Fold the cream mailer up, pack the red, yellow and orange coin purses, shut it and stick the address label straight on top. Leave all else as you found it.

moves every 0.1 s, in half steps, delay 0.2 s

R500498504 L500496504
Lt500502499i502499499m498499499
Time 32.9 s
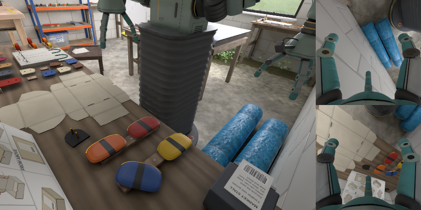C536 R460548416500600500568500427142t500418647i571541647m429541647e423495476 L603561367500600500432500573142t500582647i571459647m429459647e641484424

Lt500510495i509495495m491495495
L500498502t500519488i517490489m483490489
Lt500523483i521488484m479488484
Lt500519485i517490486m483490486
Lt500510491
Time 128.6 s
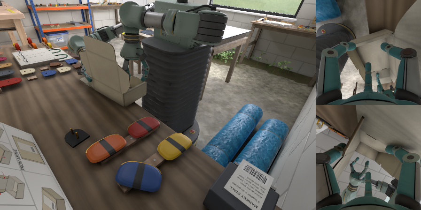C536 R434599439565543437569502572102t500437646i546527646m447531647e412580545 L474587415500600494466495406066t500541646i536479646m465480646e537529389

R498530506 L477564510508474501500
R494514504502490502500t500498501i553513482m498501500 L488584503504484502500
R492494501504482504500t500501500i551512482m499500500 L494594502
R482484503506484502500t500499500i552514481m498501500 L500584500
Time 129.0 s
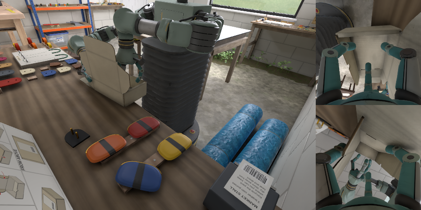C536 R435599439566543438568502573103t500437647i547526647m447531647e412580544 L469598417499600501483500401068t500542646i537479646m464479647e534539389

R475486510506496500500 L500562500
R466496521508508497500i538510483 L492532501500502500500
R460504527510518497500t500506500i514504496m502499500 L482512497500506500500
R458510527512524495500i485497504m509495500 L472512496500510500500i499500501m499500500
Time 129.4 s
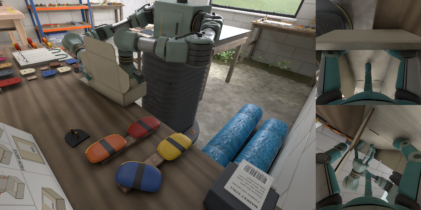C536 R432594440569544443565497576121t500436647i571533642m445531647e410575541 L469609417499600501484501401068t500542646i537479646m465479646e534546389

R456512524513526493500t500509500i479496505 L467512493500512502500m497500501
R453506520517526491500i480495504m504498500 L467512491500514502500t500501501i495501501
R457502513521524490500i485495502m502499500 L469512490500514502500i495501501
R469500508517516493500i495499500 L471514490500512502500i495501501m497499500
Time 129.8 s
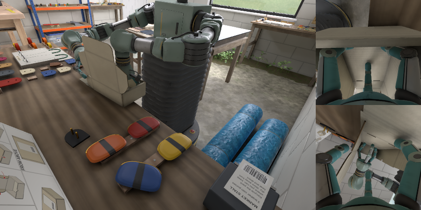C536 R425596444563546437574490567102t500444647i558531646m452527647e409575548 L464609416499600501479501402069t500541646i540478646m465479646e530546391

R486500503510508495500i496499500 L475514492500512502500t500502501i495501501m497499500
Rt500499500i497499500 L484518495
Rt500498500i499500500 L494522496t500503501i496502502
Rt500503500i493496500m508496500 L500524500
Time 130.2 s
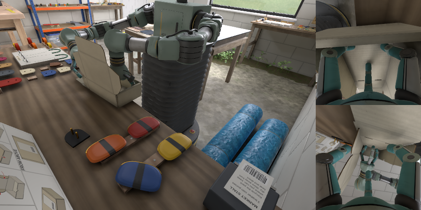C536 R420596445559549436579481558094t500446647i549528647m453527647e408573548 L460609415499600501473500404069t500541647i538478646m463479646e527545393

Rt500511499i485491498m516491498 L502524500502504502500t500504501i495503502m499500501
Rt500517498i479488496m521488496 Lm500500501
Rt500498500i504503500m494503500 Lt500503500i494503501
Rt500492500 L500524498
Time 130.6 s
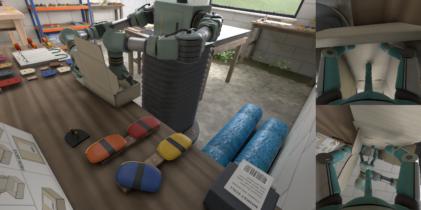C536 R420596445559549436579481558075t500451647i538522646m463521646e408573548 L459609415500600500472500404070t500542647i538478647m462479647e526545393

Rt500488501i514508502 Lt500503500m501499500
Rt500495500 Li494503501
Rt500499500 L500524498500502502500
R498500498t500502500 Lm502498500
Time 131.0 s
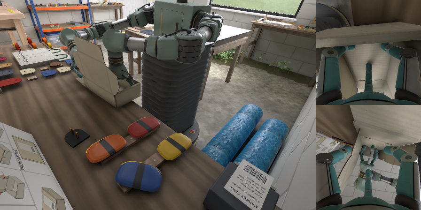C536 R420596445559549436579481558090t500445647i545526647m455526647e408573548 L459609415500600501472501404070t500542647i538478647m462480647e526545393

R498502496
R498502496 Li493503501
hold
Lm502498501
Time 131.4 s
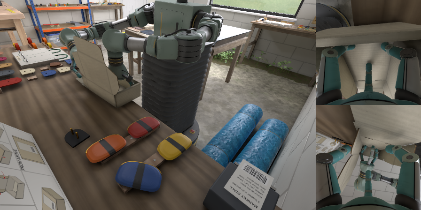C536 R419596445559549436579481558091t500446647i546527647m454526647e408573548 L459609415500600501472501404070t500542647i538478647m462479646e526545393

Lm503498501
Li492503501
R504498496504498498500
R511496491515496491500
R521494486523496484500
R525492492528506480500 Li491503500
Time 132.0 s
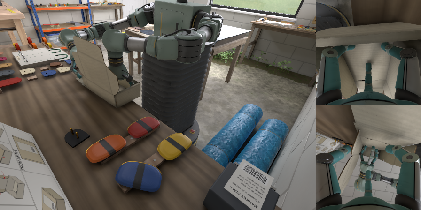C536 R420596444561550438578478559091t500446647i546527647m454526647e408572546 L459609415500600501472501404070t500542647i538479647m463479647e526545393

R528492500530514480500
R530490504530522480500
R532490499530522480500 Li490504500
R532490494530524480500
